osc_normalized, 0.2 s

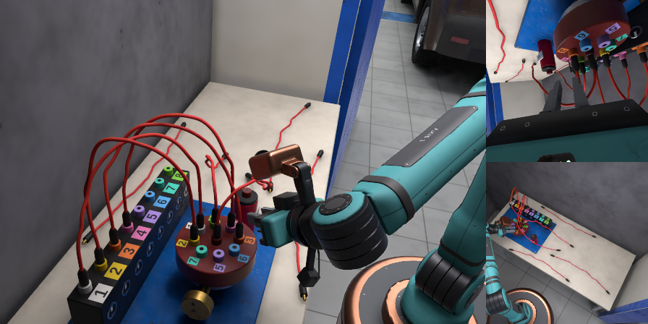R 589 243 189, 53 -65 -54, 77 63 0, 21. Base. Camera 599 834 704, 4 -83 -56, -99 -10 7

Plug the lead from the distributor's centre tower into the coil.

[-0.082, -0.270, 0.013, 0.079, 0.058, -0.036, 0.57, 0.000, 0.000, 0.000]
